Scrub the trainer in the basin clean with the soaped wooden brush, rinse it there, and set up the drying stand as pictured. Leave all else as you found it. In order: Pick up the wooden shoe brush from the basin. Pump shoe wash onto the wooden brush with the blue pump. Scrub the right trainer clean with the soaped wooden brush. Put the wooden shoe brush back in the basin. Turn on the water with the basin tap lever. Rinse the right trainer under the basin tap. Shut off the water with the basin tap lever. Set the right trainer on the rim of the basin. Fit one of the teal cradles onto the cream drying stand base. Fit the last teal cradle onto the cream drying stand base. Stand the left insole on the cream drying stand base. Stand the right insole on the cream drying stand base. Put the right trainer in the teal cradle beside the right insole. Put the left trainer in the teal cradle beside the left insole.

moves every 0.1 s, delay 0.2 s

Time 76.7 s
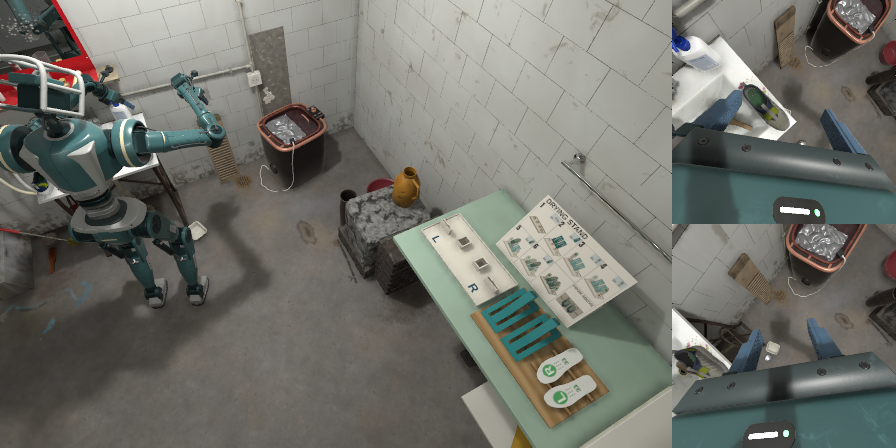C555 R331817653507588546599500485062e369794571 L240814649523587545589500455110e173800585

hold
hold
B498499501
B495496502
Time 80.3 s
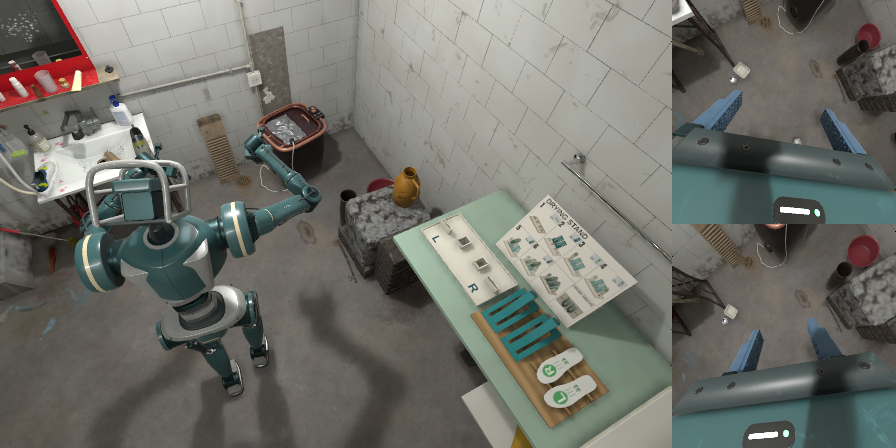C555 R421817555497588547600500507062e474794484 L333814531512586549597500475110e278800456

B460468510
B462470509
B465473508
B467475508
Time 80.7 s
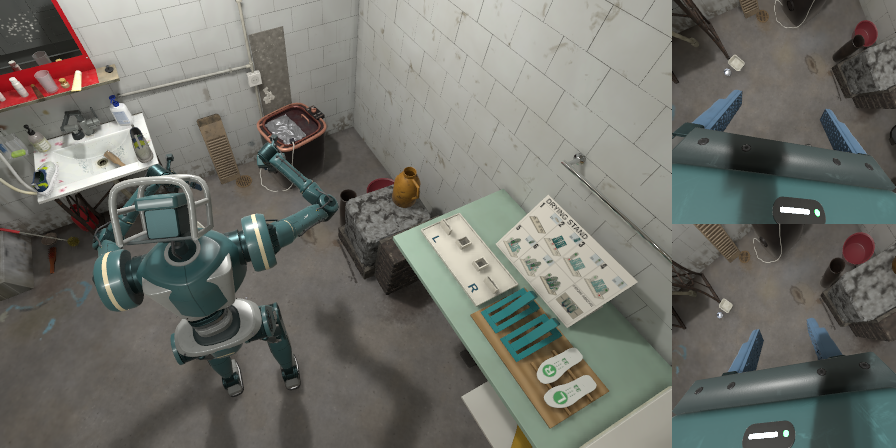C555 R436817542495588547599500510062e494794472 L349814515511586549598500479110e300800437

B470477507
B473480506
B477482506
B480485505
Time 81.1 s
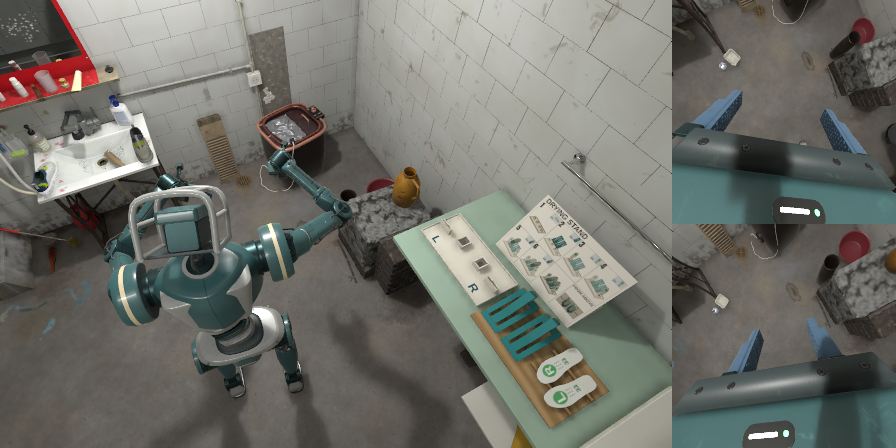C555 R446817534494588546599500512062e505794465 L360814505509586549598500481110e312800426

B483487504
B486490503
R500500500 B490492502
B494495502
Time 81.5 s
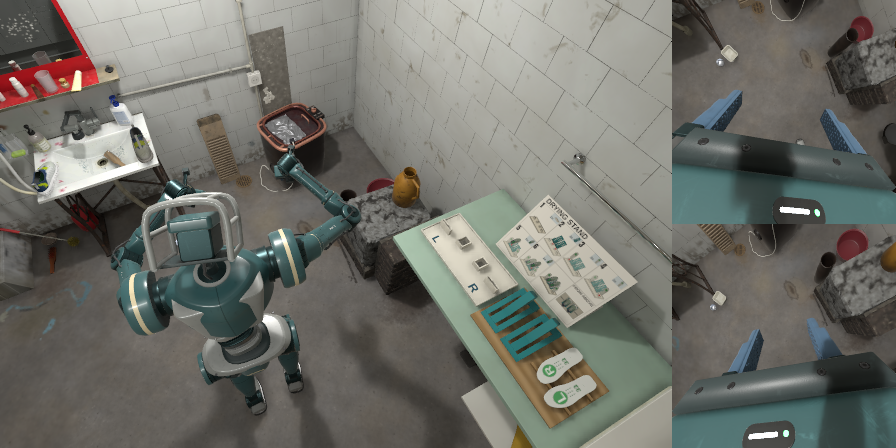C555 R452817530493588546599500514062e512794461 L366814499509586549598500482110e319800419

hold
B500498497
B502496491
B503492483
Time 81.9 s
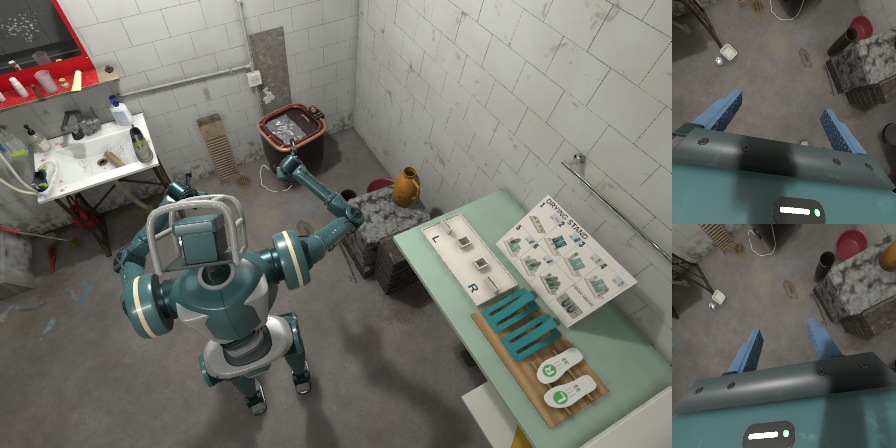C555 R454817529493588546599500514062e514794460 L367814499509586549598500482110e321800418

B504488476
B505484469
B506480463
B507477456
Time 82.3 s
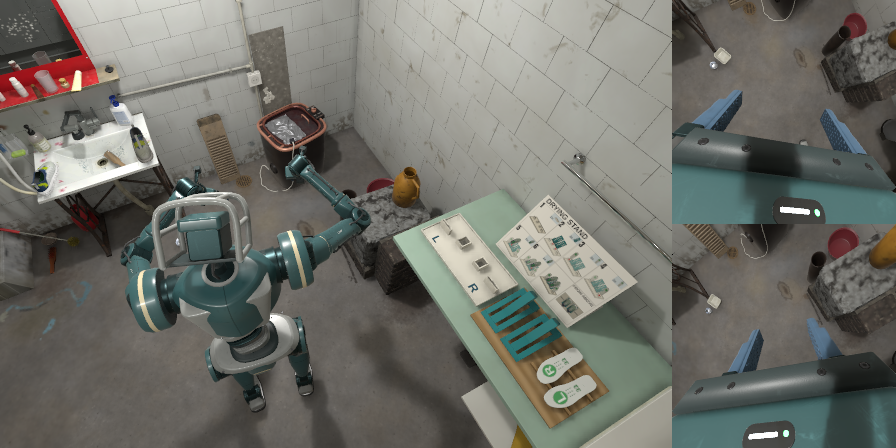C555 R468817529497588547600500507062e523794457 L380814505512586549597500476110e328800428

B508474450
B508472445
B509469440
B510467436
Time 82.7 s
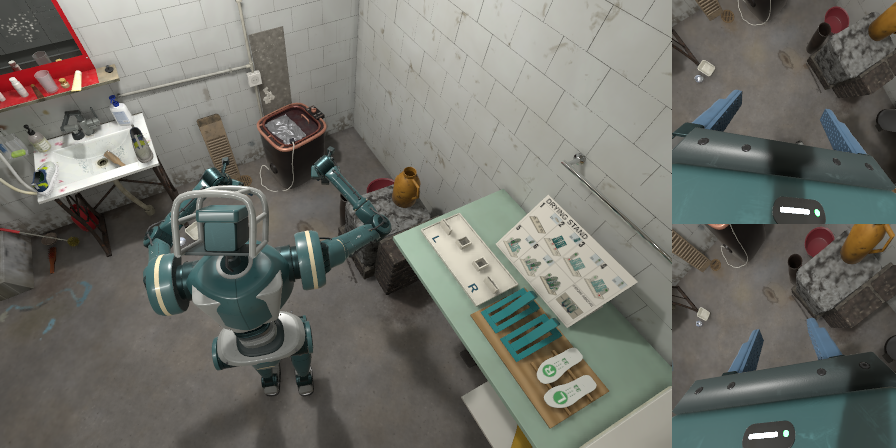C555 R499817528503588547600500493062e543794448 L408815516519587546593500462110e346800447

B510464431
B511462428
B511461425
B511460423
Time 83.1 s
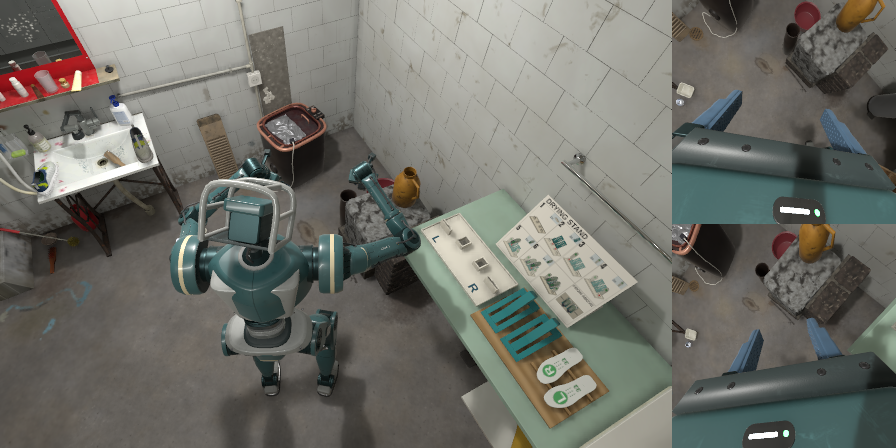C555 R541818518512588545596500473062e569794431 L450815524528587542583500445110e375800469

B511460422
B511459421
B511459420
B512459421
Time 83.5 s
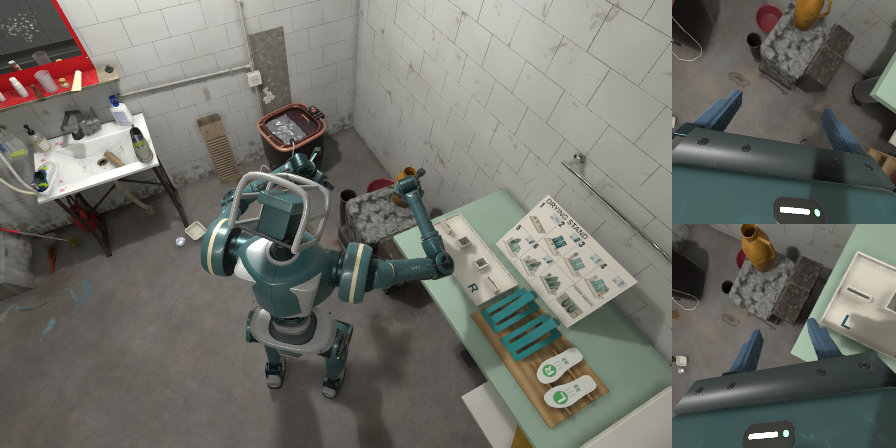C555 R586818496522588541588500452062e593794405 L498815524536587534568500427110e413800487

B512460423
B511461425
B510463428
B510465431
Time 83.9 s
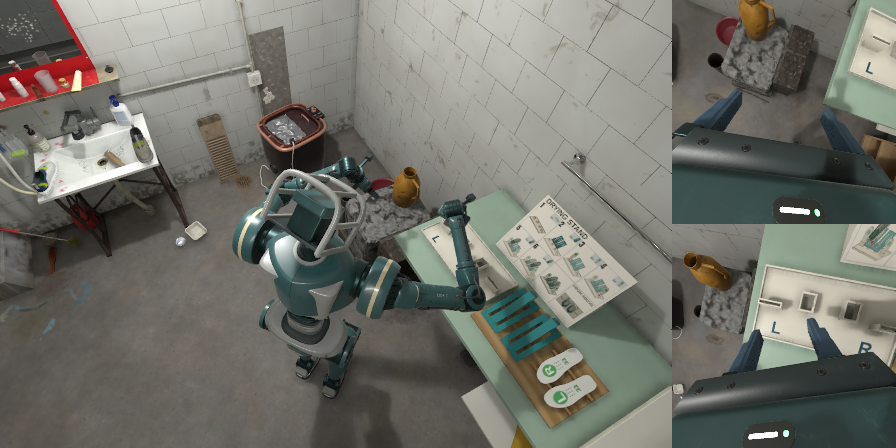C555 R625818466531588535575500433062e611794375 L546815512543587525550500413110e454800495

B510467435
B510468439
B509471443
B508474449
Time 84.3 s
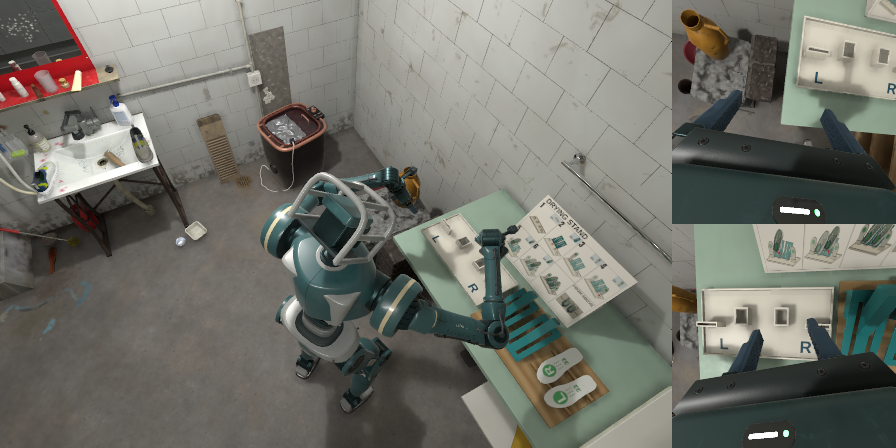C555 R651818433537588528560500420062e620794347 L583815494547587516532500405110e490800495

B507477455
B506480462
B505484468
B504487475
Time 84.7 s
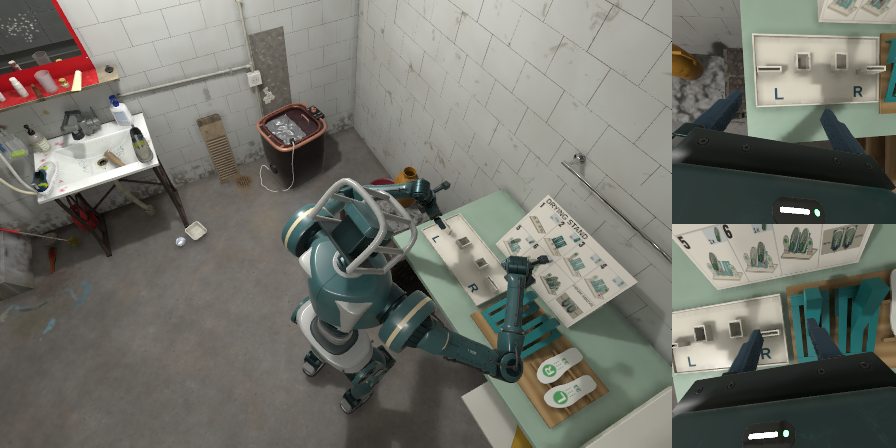C555 R666818407541588523549500413062e623794326 L606815476549587510519500402110e515800490

B503491482
B502495490
hold
hold
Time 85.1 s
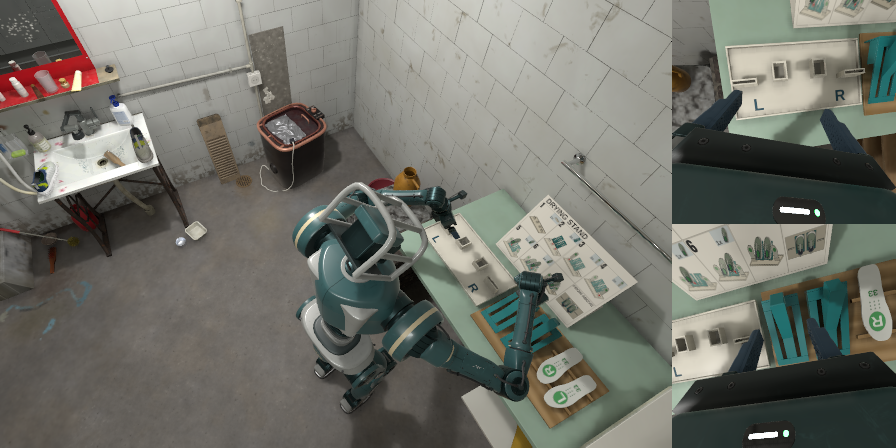C555 R671818395542588521544500410062e624794317 L615814468550587507513500401110e525800488

hold
hold
R506517506
R511534512
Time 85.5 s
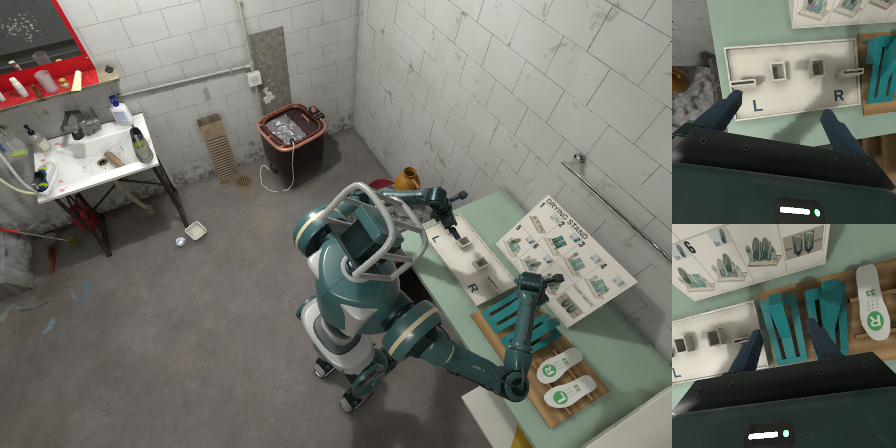C555 R671817396542588521544500410062e624794318 L615814469550587507513500401110e524800488

R513543514
R513542514
R513540513
R513538512
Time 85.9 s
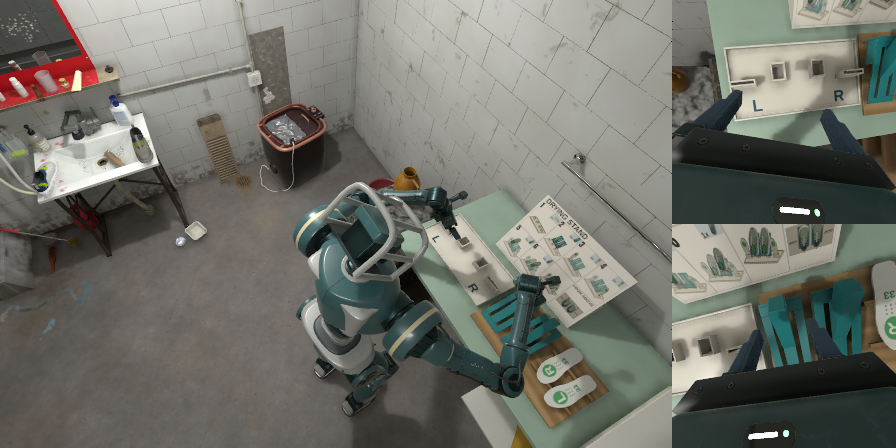C555 R675831400542589520544500410062e623798321 L615815469550587507513500401110e524800488

R513533509
R512528507500499499460
R508516504500499499460
R503506501500500500460
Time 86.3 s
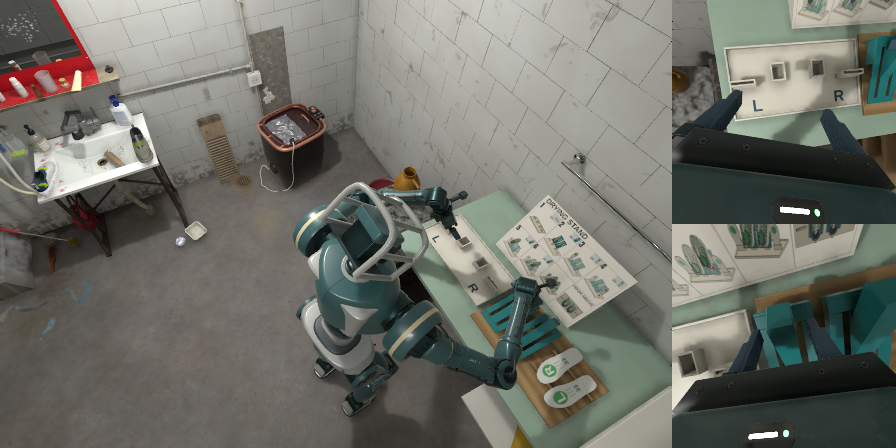C555 R680846405542588521544500410062e622804327 L615815469550587507513500401110e524800488

R500500500500500500460
R500499500500500500460
R500499500500500500467
R500500500
